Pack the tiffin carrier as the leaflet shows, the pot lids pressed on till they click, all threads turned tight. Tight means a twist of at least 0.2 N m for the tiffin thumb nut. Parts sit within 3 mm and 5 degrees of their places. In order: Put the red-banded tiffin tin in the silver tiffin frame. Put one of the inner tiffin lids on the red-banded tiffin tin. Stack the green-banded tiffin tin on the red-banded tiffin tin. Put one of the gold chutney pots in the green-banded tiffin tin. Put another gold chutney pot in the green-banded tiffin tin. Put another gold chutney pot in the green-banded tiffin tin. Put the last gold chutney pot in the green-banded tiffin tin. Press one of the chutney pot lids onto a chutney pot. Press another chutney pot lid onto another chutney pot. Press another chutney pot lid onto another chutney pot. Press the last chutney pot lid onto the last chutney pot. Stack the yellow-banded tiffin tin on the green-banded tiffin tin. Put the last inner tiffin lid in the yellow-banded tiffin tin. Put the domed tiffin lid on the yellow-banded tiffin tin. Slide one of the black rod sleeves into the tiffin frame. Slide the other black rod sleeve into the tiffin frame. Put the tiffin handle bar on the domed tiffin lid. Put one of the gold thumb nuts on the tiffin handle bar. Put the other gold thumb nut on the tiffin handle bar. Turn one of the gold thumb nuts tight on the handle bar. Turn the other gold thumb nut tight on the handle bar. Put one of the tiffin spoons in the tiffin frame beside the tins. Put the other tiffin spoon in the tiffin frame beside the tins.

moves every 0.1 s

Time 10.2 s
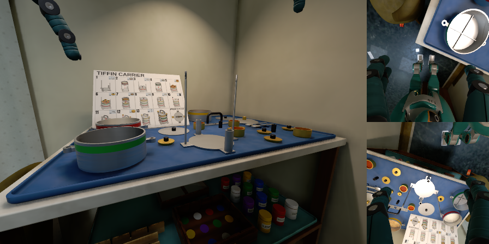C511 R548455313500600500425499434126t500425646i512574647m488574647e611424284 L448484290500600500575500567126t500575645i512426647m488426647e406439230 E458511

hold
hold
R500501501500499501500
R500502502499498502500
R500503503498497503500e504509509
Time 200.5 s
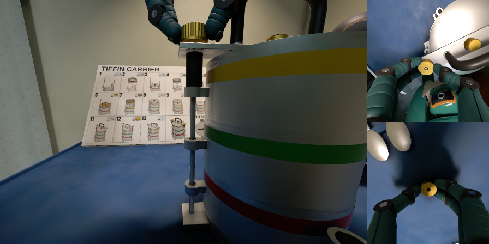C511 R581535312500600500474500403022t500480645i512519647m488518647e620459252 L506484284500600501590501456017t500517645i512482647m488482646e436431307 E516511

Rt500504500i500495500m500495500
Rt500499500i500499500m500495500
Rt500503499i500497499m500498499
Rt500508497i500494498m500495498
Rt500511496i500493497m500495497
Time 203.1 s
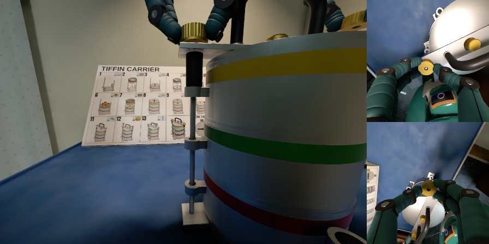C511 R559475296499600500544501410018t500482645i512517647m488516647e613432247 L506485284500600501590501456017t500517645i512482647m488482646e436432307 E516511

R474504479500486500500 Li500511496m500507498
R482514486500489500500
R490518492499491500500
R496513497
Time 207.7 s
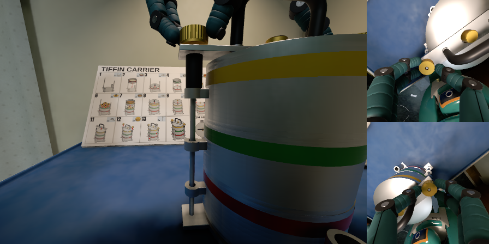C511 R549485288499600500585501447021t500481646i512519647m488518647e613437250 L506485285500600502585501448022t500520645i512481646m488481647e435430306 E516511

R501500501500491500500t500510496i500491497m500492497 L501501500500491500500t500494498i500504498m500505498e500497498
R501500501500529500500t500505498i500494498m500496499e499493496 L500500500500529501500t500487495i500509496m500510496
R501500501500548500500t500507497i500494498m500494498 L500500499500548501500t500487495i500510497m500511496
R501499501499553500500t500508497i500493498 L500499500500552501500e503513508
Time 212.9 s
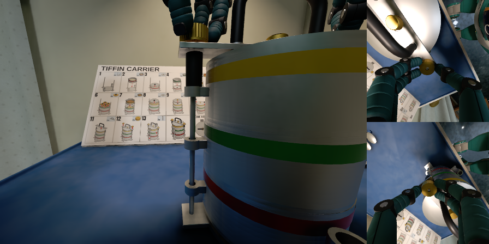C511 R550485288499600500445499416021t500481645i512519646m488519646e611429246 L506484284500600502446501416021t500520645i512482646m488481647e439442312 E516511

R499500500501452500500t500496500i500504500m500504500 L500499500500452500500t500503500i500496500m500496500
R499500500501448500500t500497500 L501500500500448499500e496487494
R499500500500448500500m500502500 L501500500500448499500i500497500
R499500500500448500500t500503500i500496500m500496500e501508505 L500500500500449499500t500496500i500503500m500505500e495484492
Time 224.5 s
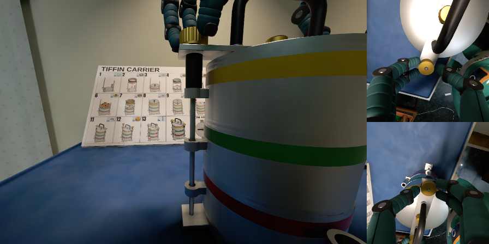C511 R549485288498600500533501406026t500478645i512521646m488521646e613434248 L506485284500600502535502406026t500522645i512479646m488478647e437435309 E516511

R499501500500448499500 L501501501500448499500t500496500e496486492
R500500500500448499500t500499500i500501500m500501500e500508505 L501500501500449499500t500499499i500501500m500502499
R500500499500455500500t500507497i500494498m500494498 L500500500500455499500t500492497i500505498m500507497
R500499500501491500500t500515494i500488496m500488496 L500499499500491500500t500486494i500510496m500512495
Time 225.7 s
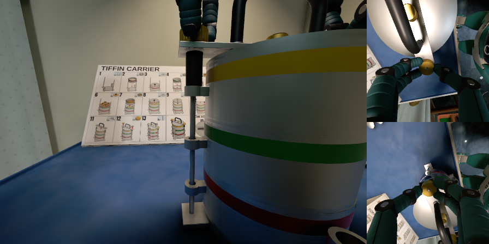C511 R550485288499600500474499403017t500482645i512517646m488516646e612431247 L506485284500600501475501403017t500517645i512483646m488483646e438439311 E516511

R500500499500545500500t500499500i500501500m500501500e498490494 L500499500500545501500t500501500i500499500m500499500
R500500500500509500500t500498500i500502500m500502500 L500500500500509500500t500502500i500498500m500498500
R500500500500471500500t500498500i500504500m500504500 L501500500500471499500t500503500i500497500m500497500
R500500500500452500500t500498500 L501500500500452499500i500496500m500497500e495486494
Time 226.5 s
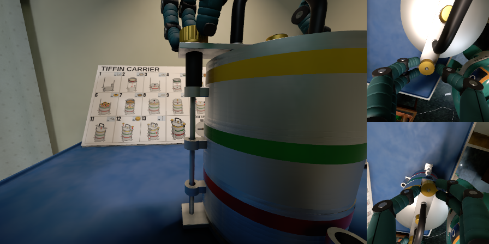C511 R549485288498600500543501410024t500479645i512520646m488520646e613435249 L506485284500600502544502410024t500521645i512480646m488480647e436434309 E516511

R499499500500448499500t500504500i500496500 L501500500500449499500
R500500500501448499500t500504499i500497499m500497499 L501500501500448499500t500500501i500499501m500501500
R500500500501456500500t500511496i500492497m500492497e501506503 L500500500500455499500t500493498i500504499m500507498e497487492
R500500500500491500500t500516493i500488495m500488495 L500500500500491500500t500485494i500510497m500512496
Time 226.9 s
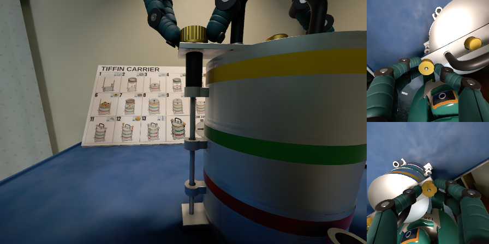C511 R549485288499600500589501454019t500482645i512518646m488518646e613439251 L506485284500600502590501456020t500518645i512481646m488481647e435429306 E516511

R500500500500529500500t500513494i500490496m500490496 L500500499500530500500t500484493i500512496m500513495
R500500500500548501500t500513495i500490497m500490497 L500500499500548501500t500491496i500506498m500508497
R501499500499552501500t500512496 L499500500500552501500t500493497e503511506
R501499500499552500500e498488494 L499499500500552501500t500494497i500505498m500507497
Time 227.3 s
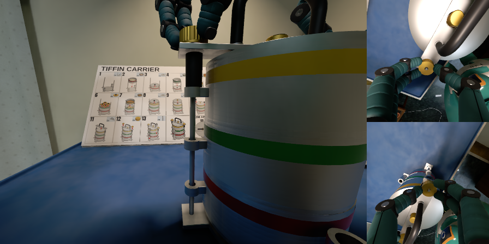C511 R549485288498600500549501413018t500483645i512517646m488517646e613436249 L506485284499600501550502413018t500517645i512482646m488482646e436434308 E516511

R500499500499552500500 L499499500500552500500i500504499m500506498
R500500499500552500500t500512495i500492497m500491497 L500500500500552500500
R501500499500552500500t500509497i500494498m500494498 L500500500500552501500t500493498
R501500499500552500500t500503499i500498499m500498499e498489493 L500499500500551501500t500497500i500501500m500502500e505513506
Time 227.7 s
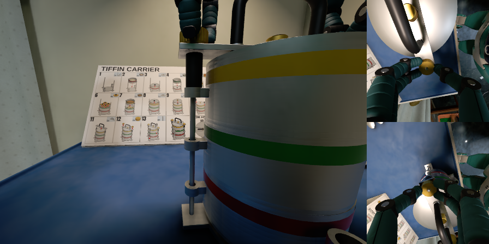C511 R550485288499600500474500403018t500482645i512517646m488517646e612432247 L506485284500600502475502403018t500518645i512483646m488482646e438440311 E516511

R500500499500545501500t500499500i500501500m500501500 L500499500500545501500t500501500i500499500m500499500
R500499499500509501500t500498500i500502500m500502500 L500499500500509500500t500502500i500497500m500498500
R500500500500471500500t500497500i500504500m500503500 L501500500500471500500t500503500i500496500m500496500
R499500501500452499500t500497500i500505500m500505500e501507505 L501500500500452499500t500503500e495484494
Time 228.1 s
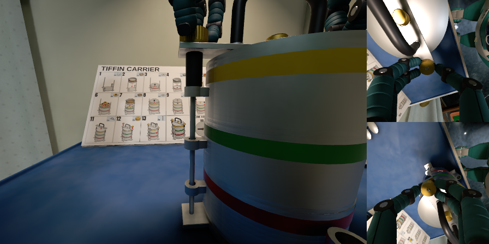C511 R550485288498600500468500405024t500479646i512520646m488519646e612431246 L506485284499600502469501405024t500521645i512480646m488479647e439441312 E516511

R499500500500448499500t500497500 L501500500500448499500i500498500
R499500500500448500500t500497500i500502500 L500500499500448499500t500502500i500499500m500498500
R499501500500448500500t500505500i500496501m500496501 L500501500500448499500t500496500i500503500m500505500e497487493
R500500500501448500500i500496500m500496500 L501500501500448499500i500504500
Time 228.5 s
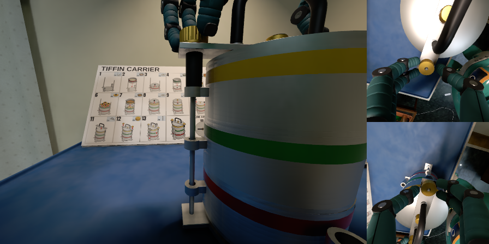C511 R549485288498600500534500406028t500477646i512522646m488522647e612435249 L506485284500600502536502407027t500522645i512479646m488478647e437435309 E516511

R500499500501449500500i500496500m500495500e501507504 L501499500500449499500e496485492
R499499500501448500500t500502499m500498499 L500499500500449499500t500501500i500499500m500501499
R499500499501455499500t500507497i500495498m500495498 L500500500500455500500t500494498i500504499m500507498
R500501500500491499500t500510495i500492497m500491497 L500501500500490500500t500487495i500509497m500511496e500497498
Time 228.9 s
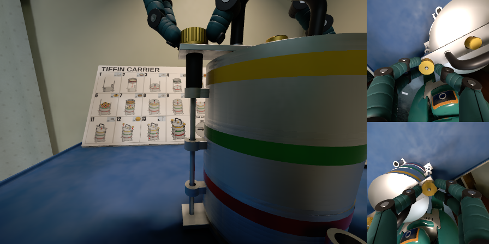C511 R549485288499600500588501453020t500482645i512519646m488518646e613439251 L506485284499600502589501454021t500519645i512481646m488481647e435430306 E516511

R500500500499530500500t500512495i500490497m500491497 L500500500500530500500t500482492i500513495m500515494
R501500500500548501500t500513495i500490497m500490497e499489493 L500500500500548500500t500484493m500514495
R501500500500551501500t500514494i500489496m500489496 L500500500500552501500t500485494i500512496e503514508
R501500500500552500500 L500499500500552501500
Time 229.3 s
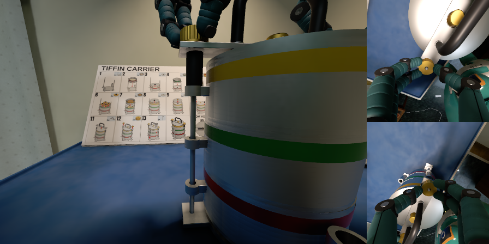C511 R549485288499600500540501408017t500483645i512517646m488517646e613435249 L506485284500600502541502409017t500517644i512483646m488483646e436434308 E516511

R501500500499552500500t500514495i500490497m500490497 L500499500500552501500i500511497e503511506
R501500500499552501500m500491497 L500499500500552500500m500512496
R501500499500552501500t500510496i500493498m500493498 L500499500500552500500t500489496i500508498m500509497
R501500499500552500500t500503499i500497499m500498499 L500500500500552501500t500496499i500503499m500503499
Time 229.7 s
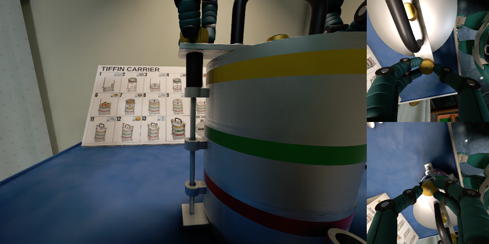C511 R550485288499600500465500406018t500482645i512517646m488517646e612431247 L505485284500600502466501406017t500517645i512483646m488483646e438440311 E516511

R501500499499545500500t500499500i500501500m500501500e497490495 L501500500500545501500t500501500i500499500m500499500e505511505
R500500499500510500500t500498500i500502500m500502500 L501500500500510500500t500502500i500498500m500498500
R500500500500472500500t500497500i500504500m500503500 L501500499500473500500t500503500i500497500m500497500
R500500500500453500500m500503500 L501500499500455500500i500496500m500497500
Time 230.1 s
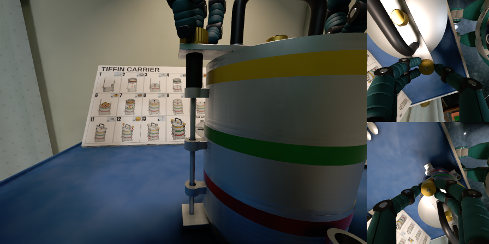C511 R550485288499600500467499406024t500479645i512520646m488519646e612430246 L506485284499600502467501406023t500520645i512480646m488480647e438441312 E516511

R499500500500450500500i500502500 L501500500500451499500e496485493
R499500500501450500500t500499500i500501500m500502500e501507504 L501499500500451499500t500502500i500499500m500498500
R499500500501450500500t500503501i500497501m500497501 L500499500500451499500t500497500i500504500m500504500
R499499500501449500500t500504501 L500500501500451499500t500496500m500505500
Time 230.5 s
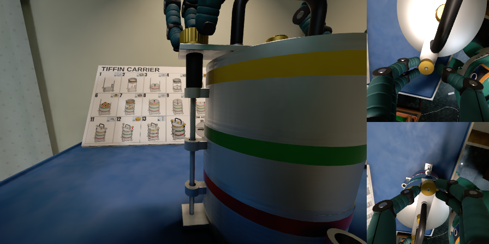C511 R549485288498600500531501405025t500478645i512521646m488521646e613434248 L506485284500600502530502404026t500522645i512479646m488479647e437435309 E516511

R499500500500449499500t500504500i500496500m500496500 L501501501500451499500
R500500500500450499500i500499499m500499499e500508505 L501500500500451500500t500499500i500501500m500502500e497485492
R500500500501454500500t500506497i500496498m500497498 L500500500500454500500t500492497i500505498m500507497
R500500500501471500500t500507497i500495498m500495498 L500499500500471499500t500486494i500510496m500512495
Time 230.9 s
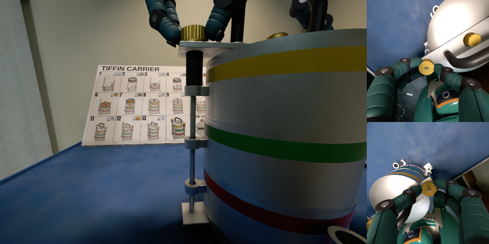C511 R549485288498600500589502454020t500482645i512519646m488518646e613438251 L506485285499600502588501452019t500518645i512482646m488482646e436430306 E516511

R500500500500489500500t500509496i500494498m500493498 L500499500500489499500t500486494
R500500500500498500500t500511496i500492498m500492498 L500499500500498500500t500486495i500511497m500512496
Rt500512495i500491497m500490497
R500499499500503500500t500513495i500490497 L500499499500504500500t500486494m500512496
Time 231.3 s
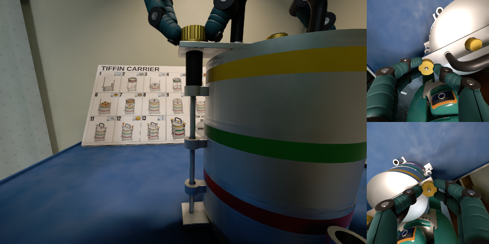C511 R549485288498600500591501458018t500483645i512518646m488517646e613439251 L506485285500600501589501455017t500517645i512483646m488482646e435429306 E516511

R500499500500521500500t500514495i500490497m500489497 L500499499500521500500
R500500500500540500500 L500499499500539501500t500488495i500510496m500511496e502509506
R500500500499548501500t500513495i500491497 L500499499500547501500t500489496i500509497m500510497
R501499500499550501500t500512495m500490496e499490494 L500499500500549500500t500490496m500509497
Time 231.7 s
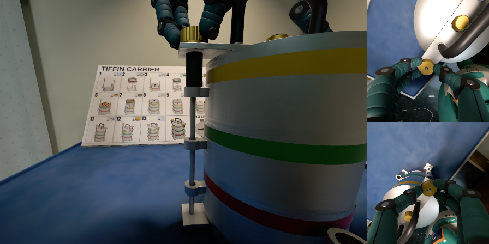C511 R549485288498600500561501421017t500483645i512517646m488517646e613436250 L506485284499600502559502419017t500517645i512483646m488482646e436433308 E516511

R501500500500550500500t500511496i500492498m500492497 L499500500500549500500i500508497e501512506
R500500499500550500500t500510496i500493498 L499499500500549501500t500491496m500509497
R500500499499550500500t500509496i500494498 L500499500500549501500m500508497
R501500499499551501500t500507497i500495498m500495498 L500499500500549501500t500493497i500505498m500506498e505513506
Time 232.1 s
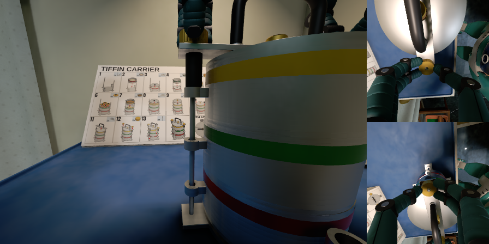C511 R550485288499600500482499402018t500482645i512517646m488517646e612432247 L506485284500600501482501402018t500518645i512483646m488483646e437439311 E516511

R500500499500551500500t500503499i500499499m500498499e498489493 L499499500500549500500t500497499i500501499m500502499
R500500499500543500500t500499500i500501500m500501500 L500499500500543500500t500501500i500499500m500499500
R500500499500508500500t500498500i500503500m500502500 L500499500500508500500t500502500i500498500m500498500
R500501500500471500500t500498500i500504500m500504500 L501500500500470500500t500503500i500497500m500496500e498490496
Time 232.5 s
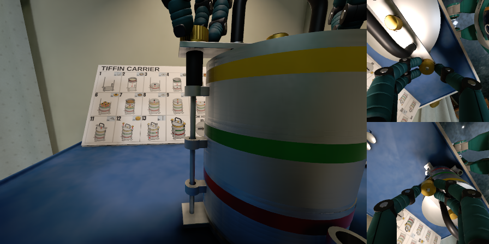C511 R550485288499600500451499413022t500479645i512519646m488518646e611429246 L506485284500600501452501412022t500520645i512481646m488481646e439443312 E516511

R500501500500452500500t500497500i500505500m500505500 L501500500500452500500t500503500i500496500m500496500
R499500500500448500500i500503500 L500500500500448500500
R499500500501448500500e502508505 L500500500500448499500t500502500e495486492
R499500500501449500500t500505500i500497501m500496501 L501500500500448499500t500496500i500503500m500504500
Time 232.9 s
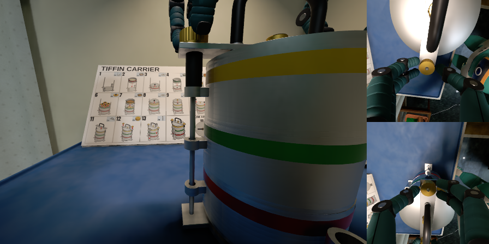C511 R549485288498600500525501403028t500477646i512522646m488522646e612434248 L506485284500600502526502403028t500523645i512478646m488477647e437437310 E516511

R499500499501449499500t500505500m500496501 L501500500500449499500m500505500e496485492
R499500500500448499500i500496501m500496500 L501500501500449499500
R500500500500448499500t500501500i500499500m500499500e502508504 L500500501500448499500t500498500i500504501m500504500
R500500500501455500500t500505498i500497499m500497499 L500500501500455500500t500493498i500504499m500506498
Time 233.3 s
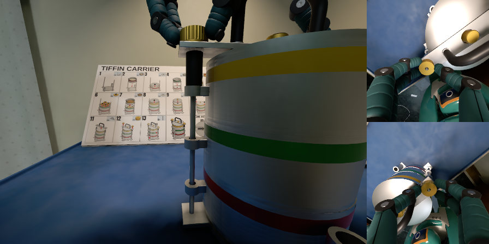C511 R549485288499600500580501440022t500481646i512520647m488519647e613438250 L506485285500600502580501440021t500519645i512481646m488481647e435430306 E516511

R500500499500491500500t500510496i500494497m500493497 L500500500500491500500t500485494i500510497m500511496
R500501500499529500500t500512495i500492497m500491497 L500500499500529500500t500482492i500511495m500513494
R501500500499548500500 L499500499500548501500t500486494i500509496m500511496e501510506
R501499500500552501500t500513495i500492497m500492497 L499499499500552501500t500488495i500508497m500510497
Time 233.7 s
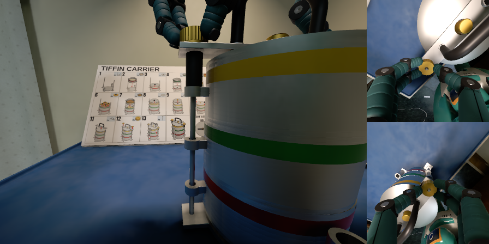C511 R549485288499600500557500418018t500482645i512518646m488517646e613437250 L506485284500600502558501418017t500517645i512483646m488483646e436432307 E516511

R501499500500553500500i500491497m500491497e499488493 L499499500500552501500t500491497i500505499m500507498
R501500500500553500500 L499499500500552501500t500490496i500507498m500508497
R501500499499552500500 L499499500500552500500t500491497i500506499m500507498
R501500499499552501500t500510496i500494498m500494498e498489493 L499500500500552501500t500493498i500505499m500506499e503513506
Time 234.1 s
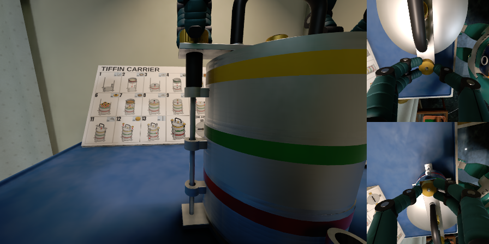C511 R549486288499600500493500400018t500482645i512517646m488516646e612433248 L506485284500600501494501400018t500518645i512483646m488482646e437439311 E516511

R501499499499551500500t500504499i500498500m500498500 L499499501500552501500t500497499i500501499m500502499
R501499498500544500500t500499500i500501500m500501500 L500499500500544501500t500501500i500499500m500499500
R500500499500510500500t500498500i500502500m500502500 L500500500500509500500t500502500i500498500m500498500
R500500499500471500500t500497500i500504500m500504500 L501500500500471500500t500503500i500497500m500496500e497490496
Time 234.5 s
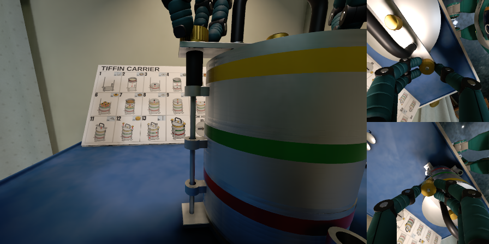C511 R550485288499600500445499417021t500480645i512518646m488518646e612429246 L506485284500600501446501416021t500520645i512482646m488481647e439443312 E516511

R500500500500452500500i500504500 L501500500500452499500t500503500i500496500m500496500
R499500500501448500500i500502500e502509505 L501500500500448499500
R499500500501448500500 L500500500500448499500t500502500
R499500500501448499500t500504500i500497500m500497500 L500499500500448499500t500495500i500504500m500504500e495484492
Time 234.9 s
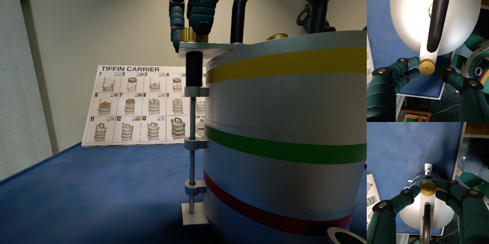C511 R549485288498600500525501403026t500478645i512522646m488521646e613434248 L506485284500600502526502403028t500523646i512478646m488478647e437437310 E516511

R499500500500449499500m500496500 L501500500500449500500t500495500m500505500
R499500500500448500500i500497500e501507504 L501500500500449500500m500505500
R500500500500448500500t500499500i500497501 L501500501500448499500t500498499i500501500m500501499
R500500499501455500500t500507498i500496499m500496499 L500500501500455499500t500492497i500504499m500506498
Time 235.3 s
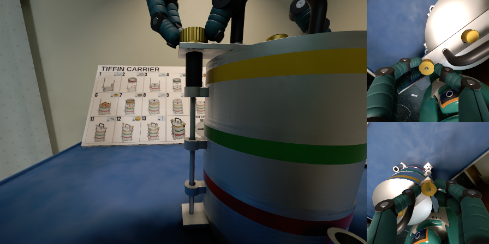C511 R549485288498600500584501446021t500480646i512519647m488518646e613437250 L506485285500600501585501447021t500519646i512482646m488481647e436431307 E516511

R500500500501491500500t500514494i500491497m500491496 L500500500500491500500t500487495i500508497m500509497e499495497
R500500500500529500500t500516493i500490496m500490496 L500500499500529500500i500509497m500510497
R500500500499548500500t500510496i500494498m500494498 L499500499500548500500t500487495i500510497m500511497
R501499500499552500500t500510497i500494498m500493498e499489494 L499500500500552501500i500509497m500510497
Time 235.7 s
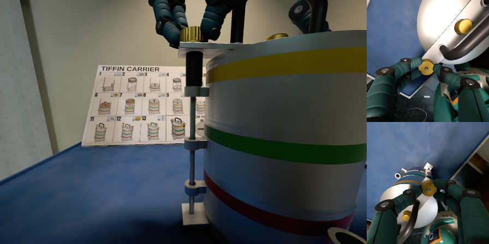C511 R549486288499600500557501418018t500482645i512518646m488517646e613437250 L506485284500600501557501418017t500517645i512483646m488482646e436432307 E516511

R501499500500553500500t500512496i500492498m500492498 L499500500500552501500t500489495m500509497
R501500500500552500500t500511496i500493498m500493498 L499500500500552501500t500489496i500507498m500508498e503512506
R501500500499552501500t500512495m500492497 L499500500500552500500t500490496i500506498m500507498
R501500499499552501500t500510497i500494498m500494498e498489493 L499499500500552500500t500492497i500505498m500505498
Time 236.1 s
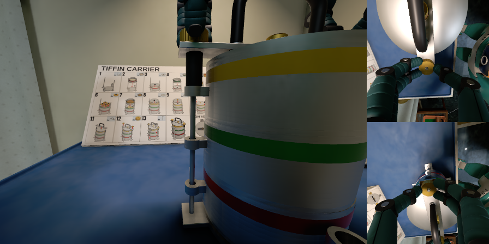C511 R549485288498600500483500401018t500482645i512517646m488516646e612433248 L506485284500600501484501401018t500518645i512483646m488482646e437438310 E516511

R501500499499552500500t500503499i500498499m500498499 L499499500500552501500t500497499i500502499m500502499
R501500499500545500500t500499500i500501500m500501500 L499500501500545501500t500501500i500499500m500499500
R501500499500509500500t500498500i500502500m500502500 L500500501500509500500t500502500i500498500m500498500e501501500
R500500499500470500500t500497500i500504500m500503500 L501500500500470500500t500503500i500497500m500497500
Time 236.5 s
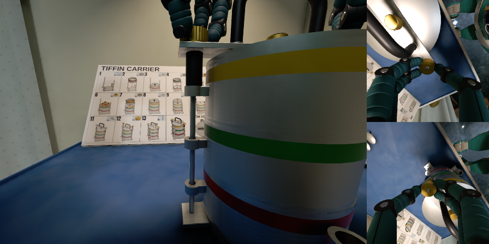C511 R550485288499600500451499413022t500480646i512519646m488518646e612430246 L505485284500600501452501412022t500520645i512481646m488481646e439443312 E516511

R499500500500452500500t500496500i500504500m500504500 L501499499500452500500t500503500i500496500m500496500
R499500500500449500500i500503500e501508505 L501500500500449499500t500503500e495484493
R499500501501448500500 L501500500500448499500
R499500500501448499500t500505500i500497501m500497501 L500500500500448499500t500496500i500503500m500504500
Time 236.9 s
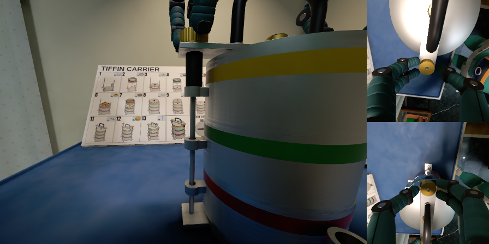C511 R549485288498600500525500403029t500476646i512522646m488522646e613433248 L506485284500600501526501403028t500523645i512478646m488478646e437436310 E516511

R499500500501448499500 L501500500500448499500
R499500500500448500500t500505500i500496500m500496500e501508504 L501500500500448500500t500495500i500504500m500505500e497484492
R500500499500449500500t500502499i500498499m500498499 L500500501500448500500t500499500i500499500m500501500
R500500499501456500500t500506497i500495498m500495498 L500500501501456499500t500493497i500504499m500506498
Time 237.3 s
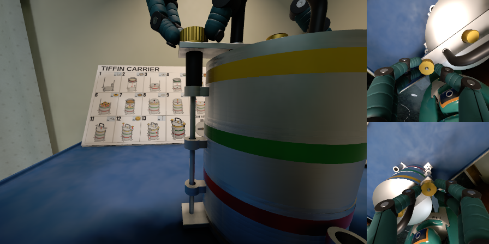C511 R549485288498600500579501439021t500481646i512519647m488518647e613437250 L506485285499600501580501441021t500519646i512481646m488481647e436430306 E516511

R500500500500490500500t500511495i500493497m500493497 L500500500500491499500t500486494i500510497m500511496
R500500500500529500500t500513495i500491497m500491497 L500500500500529500500t500486494e501507504
R500499500500548500500t500515494i500490496m500490496 L500500500500548501500t500489496i500507498m500509497
R501499500500552500500t500516494i500489496m500488496e498488494 L499499499500552501500
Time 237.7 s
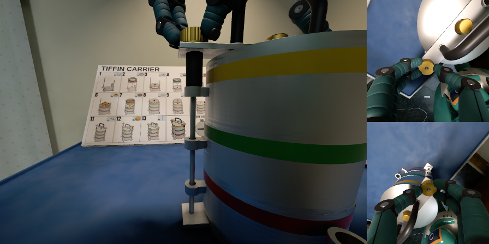C511 R549485288499600500557501418018t500482645i512517645m488516646e613437250 L506485284500600501557501418018t500518645i512483646m488482646e436432308 E516511

R501500500499552501500i500488496 L499499500500552501500t500490497m500508498
R501499500499552501500 L499499500500552501500i500506498m500507498e504512506
R501499499499552500500 L500499500500552501500
R501499499500552500500t500512495i500492497m500492497e497487493 L499500500500552500500t500493498i500504499m500505499
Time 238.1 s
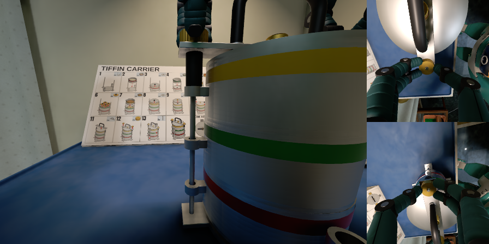C511 R549485288498600500493500400017t500482645i512517646m488516646e612433248 L506485284499600502494501400018t500518645i512483646m488483646e438438311 E516511

R501500499500551500500t500504498i500498499m500497499 L499500500500551500500t500498499i500501499m500502499
R501500499499545500500t500499500i500501500m500501500 L500499500500545501500t500501500i500499500m500499500e503511505
R501500499499511500500t500498500i500502500m500502500 L500500500500511501500t500502500i500498500m500498500
R500499500500473500500t500497500i500504500m500503500 L500500500500474500500t500503500i500497500m500497500
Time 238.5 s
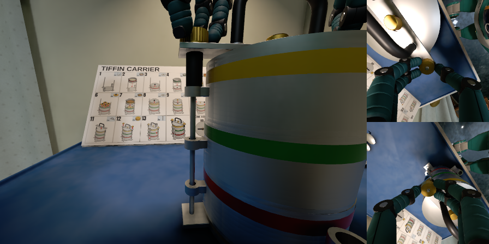C511 R550485288499600500450499413022t500480645i512518646m488518646e611430246 L505485284499600502451501413022t500520646i512481646m488481647e439442312 E516511

R499499500501455500500i500504500m500503500 L501500500500456499500t500504500i500496500m500496500
R499500500501451500500i500502500e502507504 L501500500500452499500i500497500e494486493
R499501500500451500500 L501500500500452499500
R499500500500451500500t500503501i500498501m500497501 L500500500500453500500t500495500i500503501m500505500
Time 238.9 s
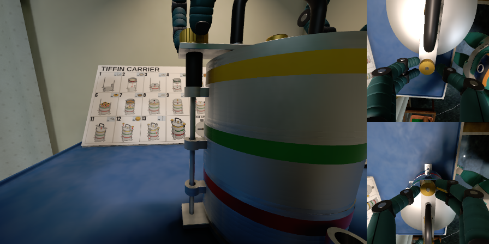C511 R549485288498600500519500402026t500478645i512521646m488520646e612433248 L506485284500600501518501402028t500523646i512478646m488478647e437437310 E516511

R499500500501451500500t500504501i500497501 L500500500500453500500t500495500m500505500e497486493
R500500500501451500500i500497501 L501499500500452499500t500495500i500504500m500505500
R500500499501451499500t500502499i500499500m500498499e500508505 L501499500500452499500t500498499i500501499m500501499
R499500499500455499500t500508497i500496498m500495498 L501500500500455499500t500493497i500505498m500506498
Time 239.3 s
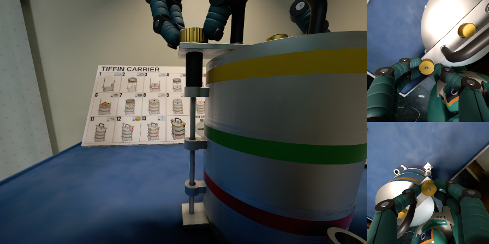C511 R549485288498600500574501433021t500480646i512519647m488518647e613438250 L506485284500600501572501431021t500519646i512481646m488481647e436432307 E516511

R500500500500472500500t500512495i500492497m500492497 L500500500500472500500t500489495i500508497m500509496
R500500500500489500500t500509497i500493498m500494498 L500500500500490500500t500490496i500507498m500509497
Rt500509497i500493498m500494498 Lt500490497i500507498m500509497
Rt500510496i500492498m500493498 Li500507498
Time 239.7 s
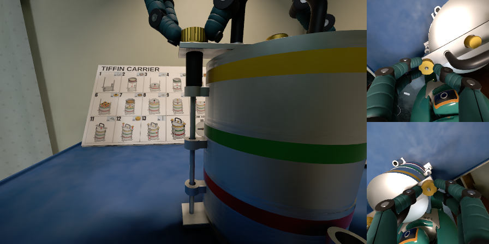C511 R549485288499600500589501454018t500482645i512518646m488516646e613439251 L506485284500600501587501451018t500517645i512483646m488482646e435430306 E516511

R500500500500504500500i500492497 L500499500500503500500
R501500500500521500500t500511496i500491497m500492497 L500500500500520500500t500490496e500502501
R501499501500538501500e499490494 L500500500500537500500
R501500501500547501500 L500500500500546500500t500491497m500508498
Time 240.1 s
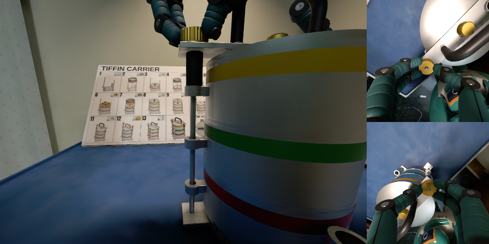C511 R549485288498600500565501424018t500482645i512517646m488516646e613437250 L506485284500600501564501423018t500517645i512483646m488483646e436431307 E516511

R501500500500549500500 L499500500500548501500t500492497i500506498m500507498
R501499500499549500500 L499500500500548501500e503511506
R501500500499549500500 L500500500500548501500
R501500500500549500500t500511496i500494498m500493498 L500500500500548501500
